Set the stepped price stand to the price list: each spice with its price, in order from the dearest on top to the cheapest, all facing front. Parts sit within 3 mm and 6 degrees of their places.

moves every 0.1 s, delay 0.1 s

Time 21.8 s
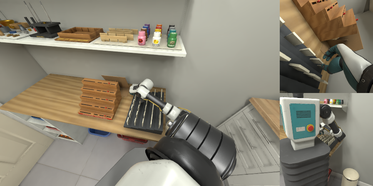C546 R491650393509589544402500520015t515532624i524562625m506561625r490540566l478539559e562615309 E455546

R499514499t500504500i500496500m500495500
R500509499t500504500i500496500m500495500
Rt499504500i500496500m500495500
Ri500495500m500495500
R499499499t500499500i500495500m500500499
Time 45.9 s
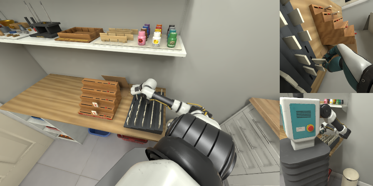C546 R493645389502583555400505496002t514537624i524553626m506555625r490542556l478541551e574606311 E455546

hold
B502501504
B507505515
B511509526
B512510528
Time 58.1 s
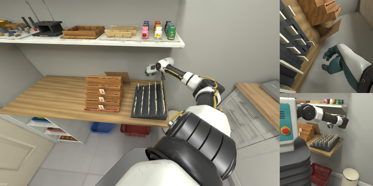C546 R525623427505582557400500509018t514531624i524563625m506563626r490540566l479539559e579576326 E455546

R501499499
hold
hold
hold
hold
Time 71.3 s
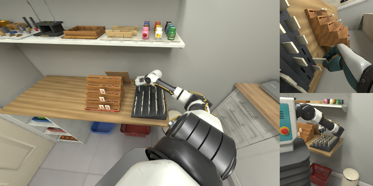C546 R498637407491582556401500484002t515539624i524555626m506556625r490541558l479541553e573595321 E455546

R459477470500468501500
R457480469500468501500
R455485469499468501500m500495498r500501499
R454488471500468500500
R452492472500469500500
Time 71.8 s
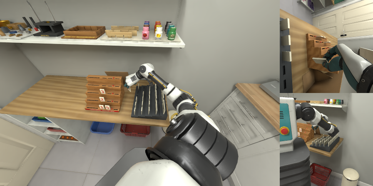C546 R474626390459582541427498431002t515539624i523555625m506556625r490542556l478542551e552603327 E455546

R451496474501471499500
R450501476501472499500
R449505478501473499500
R453513482500476499500
R457519487500479499500
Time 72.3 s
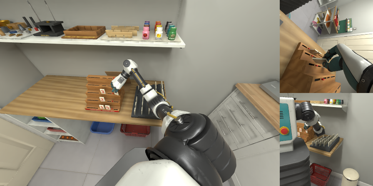C546 R449627378445581518468500405002t515539624i523555625m506556625r490542556l478542551e516605328 E455546

R468523492500483499500
R478522496501488500500
R490518497501493500500
R497512498
R500505498
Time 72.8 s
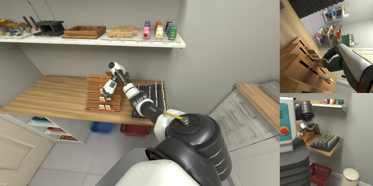C546 R437637375443582505491500400002t515539624i523555625m506556625r490542556l478542551e501599328 E455546

hold
hold
hold
R500499498499500500500
R500499498498499502500
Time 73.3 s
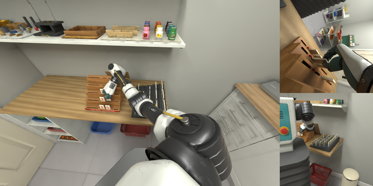C546 R437639375443582506491500400002t515539624i523555625m506556625r490542556l478542551e500599328 E455546

R500500498498499502500
R500501498
R500502498
R500503498
R500503498
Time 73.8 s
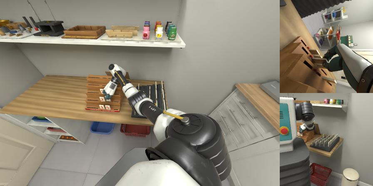C546 R437640375441581503492498400002t515539624i523555625m506556625r490542556l478542551e500598328 E455546

R500504498
R500504498
R500504498
R500504498
R501503498t503511496i499494498m499494497r500501500
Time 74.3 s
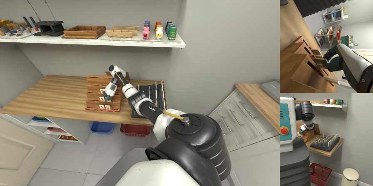C546 R437643375441581503492498400002t515539624i523555625m506556625r490542556l478542551e499597328 E455546

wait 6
R500499498
hold
hold
Rt502508498i499496499m500496499
Rt501502500i500499500m500499500
R500498497t500499500i500501500m500501500
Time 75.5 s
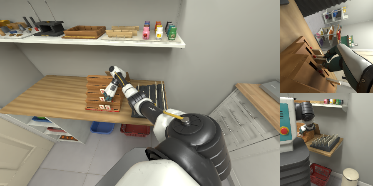C546 R437644375441581503492498400002t515538624i524555626m506556625r490543556l478542551e499597328 E455546

Rt500497500i500504500m500504500
Rt500496500i500505500m500505500
Rt500497500i500504500
Rm500501500r500499502l500499501
Rt500499500r500500504l500500503
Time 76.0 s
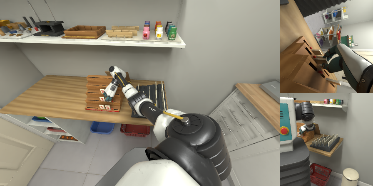C546 R437644374441581503492498400012t514534625i524560626m506561625r490543556l478542551e500598328 E455546

Rm501500500r500499504l501498504
R500498498r500498506l501498506
R500497498m500501500r500498505
R500493498t500499500r500500503l500499504
R500488498r500500502
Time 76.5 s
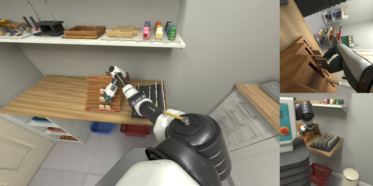C546 R437643374441581503492498400012t515534625i524560626m506561625r490541564l479539558e500598328 E455546

R501480498500501500500r500500502
R503476498500504500500t501497500i500503500m500502500
R507477500500510499500
R511483501499516498500
R515488502499523496500t500499500
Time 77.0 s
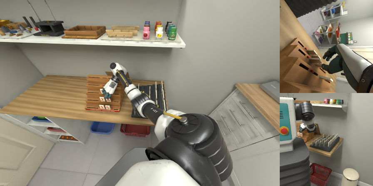C546 R439635375443582508483498402017t515531625i524563626m506563625r490541566l478539559e504601327 E455546

R518491503498528496500
R519493503497531496500
R520495504497533496500
R521496504497534496500
R521496505496534497500
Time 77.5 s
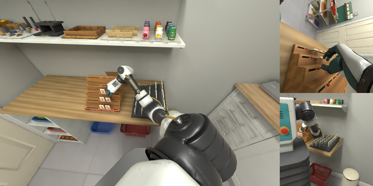C546 R448632378459586530437497422018t515530625i524563626m506563625r490541566l478539559e521612323 E455546

R521496505496534498500
R520496506496534498500
R520496506495534498500
R520496506494534499500
R521497507494534500500
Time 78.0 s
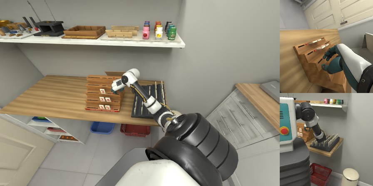C546 R461631382486591540403496476018t515530625i524563626m506563625r490541566l478539559e536618316 E455546

R521498507495534500500
R521498508495533500500
R520498508495533501500
R521499509494534502500
R521499509494534503500
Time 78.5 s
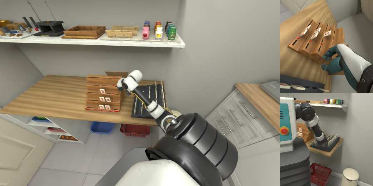C546 R471630387504594534404495528018t515530625i524563626m506563625r490541566l478539559e538621312 E455546

R521499510495534503500
R521499510496534503500
R522500510496534503500
R522500510496533504500
R522501510496533505500
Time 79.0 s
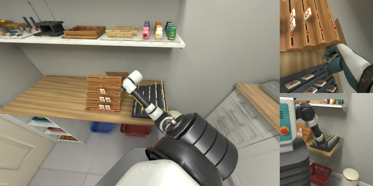C546 R484631392515597518440494580018t515530625i524563626m506563625r490541566l478539559e536622310 E455546

R521501510497533505500
R521501510498533505500
R521502510498534505500
R522502510498534505500
R521501510499534505500
